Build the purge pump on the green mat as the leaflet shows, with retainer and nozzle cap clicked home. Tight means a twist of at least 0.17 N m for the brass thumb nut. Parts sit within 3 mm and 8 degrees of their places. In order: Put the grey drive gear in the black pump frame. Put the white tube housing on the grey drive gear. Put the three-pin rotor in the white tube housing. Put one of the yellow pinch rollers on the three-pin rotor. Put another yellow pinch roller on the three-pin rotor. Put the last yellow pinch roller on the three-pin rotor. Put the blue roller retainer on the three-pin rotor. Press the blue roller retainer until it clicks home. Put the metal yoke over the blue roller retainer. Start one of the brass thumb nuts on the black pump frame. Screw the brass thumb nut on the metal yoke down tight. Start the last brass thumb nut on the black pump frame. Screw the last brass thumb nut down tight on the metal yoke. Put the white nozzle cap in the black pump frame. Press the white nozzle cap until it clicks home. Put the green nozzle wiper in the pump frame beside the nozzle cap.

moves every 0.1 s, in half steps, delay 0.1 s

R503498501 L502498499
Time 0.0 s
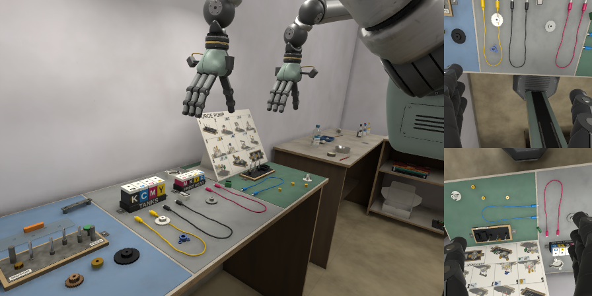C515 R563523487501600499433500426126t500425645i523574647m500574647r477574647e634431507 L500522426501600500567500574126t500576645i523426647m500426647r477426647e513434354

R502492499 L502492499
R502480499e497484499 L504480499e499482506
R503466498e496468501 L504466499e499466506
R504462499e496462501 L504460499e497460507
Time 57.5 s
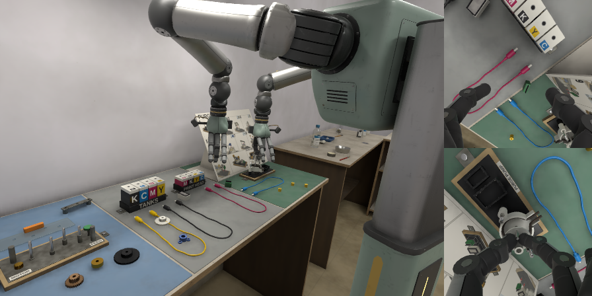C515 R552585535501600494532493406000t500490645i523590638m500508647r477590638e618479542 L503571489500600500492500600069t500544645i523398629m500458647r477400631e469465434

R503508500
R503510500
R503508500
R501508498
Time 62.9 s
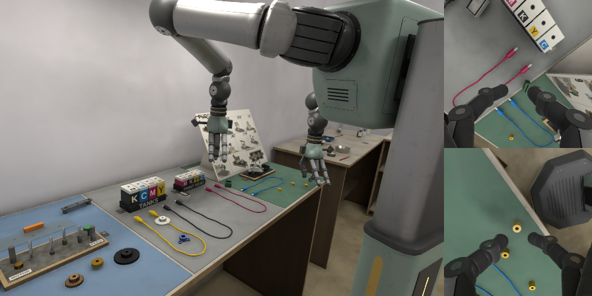C515 R602596510500600500531500405024t500479645i523597634m500520647r477601631e654488548 L503571489500600500492500600023t500521645i523397629m500480647r477398629e469465434

R500522500r500503498
R502524501
R503522500r500501499
R501520498i500504497
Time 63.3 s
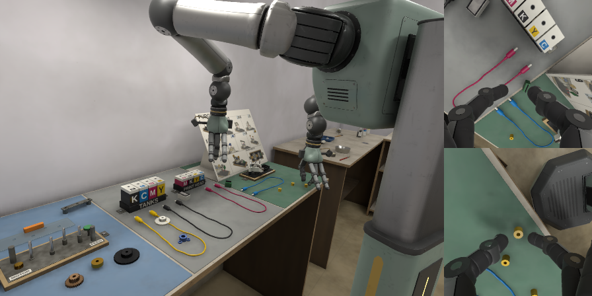C515 R602601511500600500531500405024t500479645i523597634m500520647r477603629e654491548 L503571489500600500492500600023t500521645i523397629m500480647r477398629e469465434

R500514500
R501506498
Ri500504496
hold
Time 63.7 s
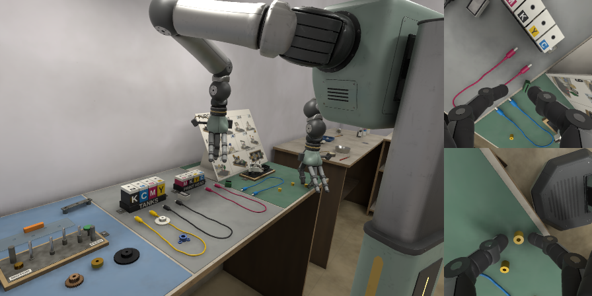C515 R602603511500600500531500405024t500479645i523600632m500520647r477603629e653493548 L503571489500600500492500600023t500521645i523397629m500480647r477398629e469465434

Ri500504497
Rt500504500i500503497m500495500
R501500498t500505500m500494500
Rt500505500m500494500
R502500497t500505500i500501499m500494500
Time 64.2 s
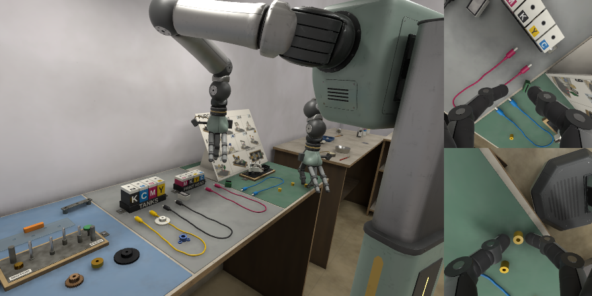C515 R602603511500600500531500405016t500482645i523602630m500516647r477603629e653493548 L503571489500600500492500600023t500521645i523397629m500480647r477398629e469465434

Rt500505500m500494500
Rt500505500m500494500
Rt500502499m500496498
Rt500505498i500497503m500491496r500497503
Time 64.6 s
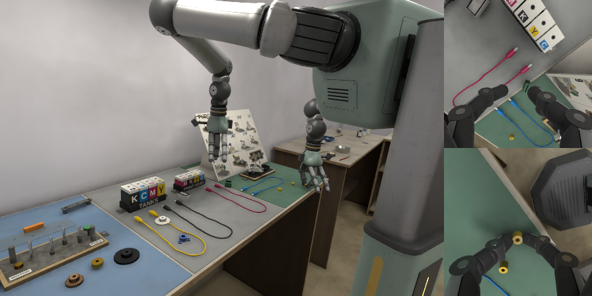C515 R602603510500600500531500405009t500485646i523602629m500512648r477603629e654493548 L503571489500600500492500600023t500521645i523397629m500480647r477398629e469465434

Rt500506497i500494505m500489494r500494505
Ri500494505m500490495r500494505
Rt500507497i500494505m500489496r500494505
Ri500494505r500494505
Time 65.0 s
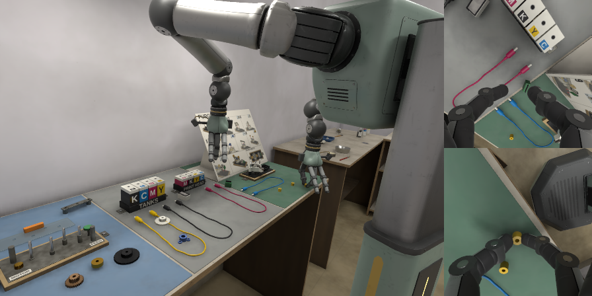C515 R602603510500600500531500405008t500485645i523597634m500511646r477597634e654493548 L503571489500600500492500600023t500521645i523397629m500480647r477398629e469465434

Ri500493505r500494505
R501488498i500493505r500494504
R501470498
R501446498i500495503r500497502
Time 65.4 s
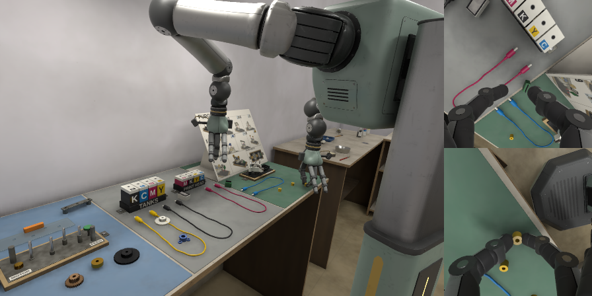C515 R602601510500600500531500405007t500486645i523589640m500511647r477589640e654491548 L503571489500600500492500600023t500521645i523397629m500480647r477398629e469465434

R501420498i500497502r500496503e502442507
R493406502500504500500
R477402510500514500500i500498501r500499501
R450424522498528499500i500499500r500502499
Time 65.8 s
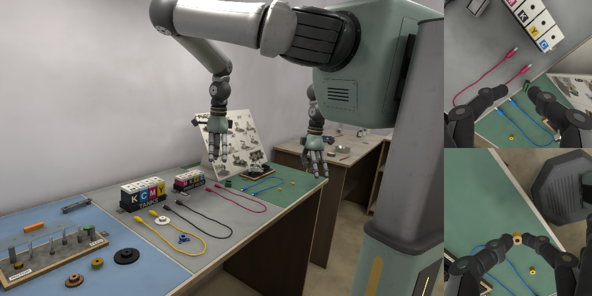C515 R600584511499600500529500404007t500486645i523586642m500511647r477587642e655481549 L503571489500600500492500600023t500521645i523397629m500480647r477398629e469465434

R418460538498542499500
R398486548500552500500i500498501
R392498548500556500500i500496502e413488491
R396500546500556500500e410478486
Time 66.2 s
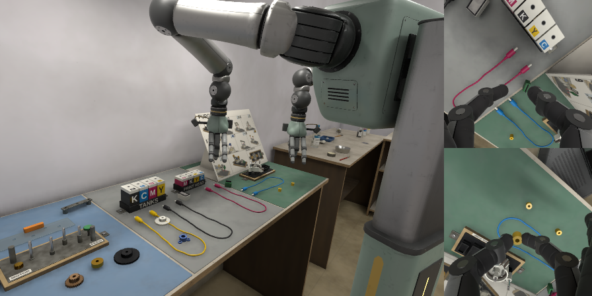C515 R582576520500600500496500400007t500486645i523584642m500511647r477589640e645475549 L503571489500600500492500600023t500521645i523397629m500480647r477398629e469465434

R395498548502556501500e417494484
R398498548502556501500i500497501e422510483
R398500548499556502500e420514476
R410516542500548503500e425524473
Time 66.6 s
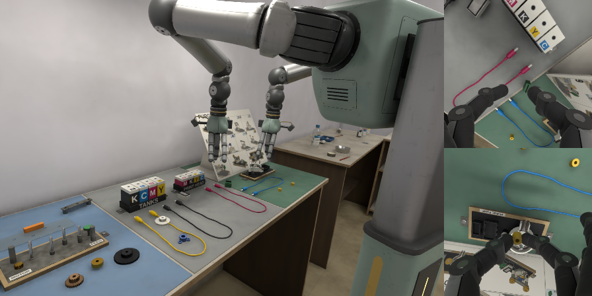C515 R558576531501600500454500411007t500486645i523580644m500511647r477589640e626474545 L503571489500600500492500600023t500521645i523397629m500480647r477398629e469465434

R440546529502534501500i500498501
R467552517502520501500
R490548507
R502530501
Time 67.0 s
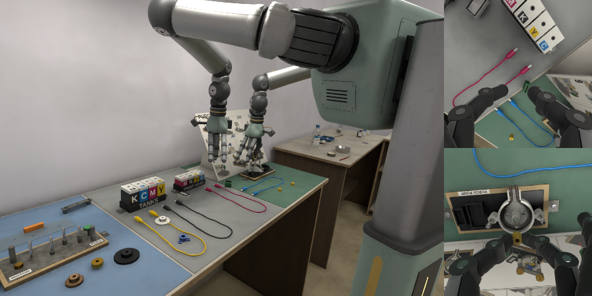C515 R546587537501600500435500424007t500486645i523578645m500511647r477589640e612482540 L503571489500600500492500600023t500521645i523397629m500480647r477398629e469465434

hold
R504502498
hold
hold
hold
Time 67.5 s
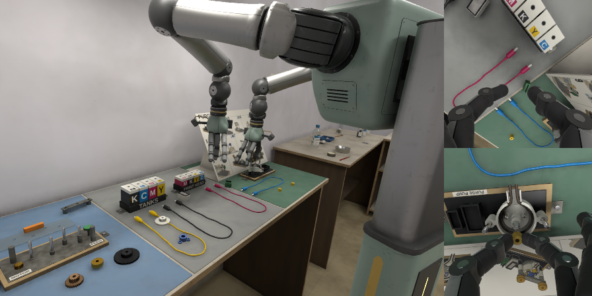C515 R546589537500600500436500424007t500486645i523577645m500511647r477589640e612483540 L503571489500600500492500600023t500521645i523397629m500480647r477398629e469465434

hold
R506498499
hold
hold
hold
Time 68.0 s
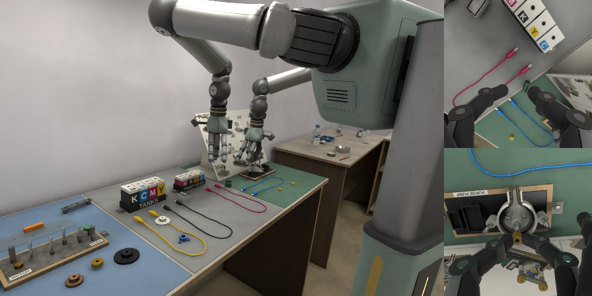C515 R546589537500600500436500424007t500486645i523577645m500511647r477589640e613483540 L503571489500600500492500600023t500521645i523397629m500480647r477398629e469465434

R504498498499500502500
R504500498495500504500
hold
R506500499
R503502500
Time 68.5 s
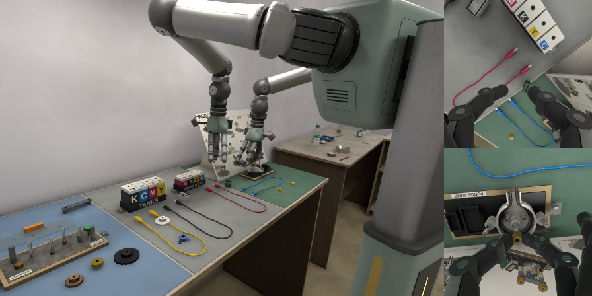C515 R547589537499600498436497424007t500486645i523577645m500511647r477589640e614484541 L503571489500600500492500600023t500521645i523397629m500480647r477398629e469465434

R503504500
R503506500
R504508498
R504508498499500502500
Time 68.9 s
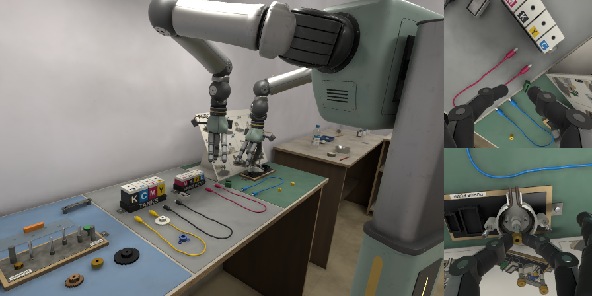C515 R547590537499600498436498424007t500486645i523577645m500511647r477589640e614485541 L503571489500600500492500600023t500521645i523397629m500480647r477398629e469465434

R504506498
R503504500
R501502498
hold
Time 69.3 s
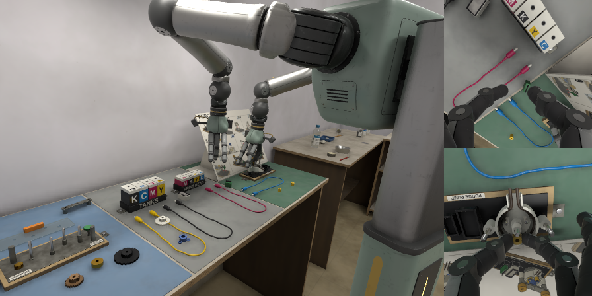C515 R547592537498600497436497424007t500486645i523577645m500511647r477589640e614486541 L503571489500600500492500600023t500521645i523397629m500480647r477398629e469465434

hold
hold
Rt500503499m500494498
R504496498t500499500m500499500
Rm500501500
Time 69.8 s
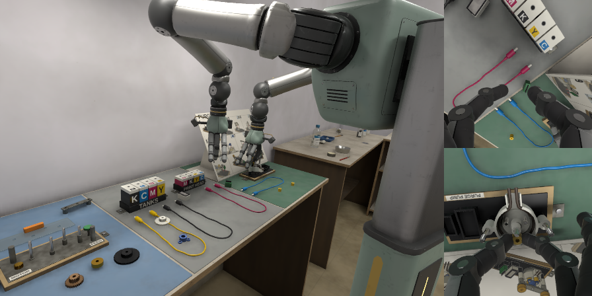C515 R547592536498600497436497424008t500486645i523577645m500511647r477589640e614486541 L503571489500600500492500600023t500521645i523397629m500480647r477398629e469465434

hold
Rt500499500m500501500
R503496500
Rt500495499i500502499m500505499r500501499
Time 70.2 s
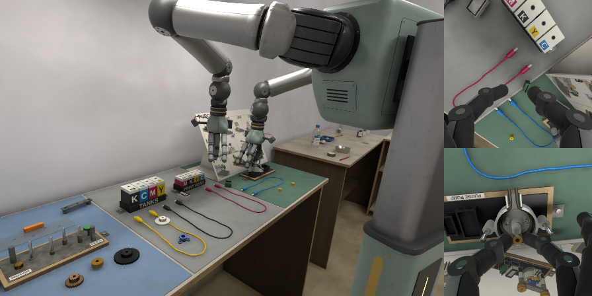C515 R547592536498600497436497424011t500484645i523577645m500513648r477589640e614485541 L503571489500600500492500600023t500521645i523397629m500480647r477398629e469465434

Rt500493500i500513493m500506499r500507495
Rt500495500i500519489r500508494
Rt500499500i500518488r500508494
R501496498t500499500i500512491m500502500r500505496
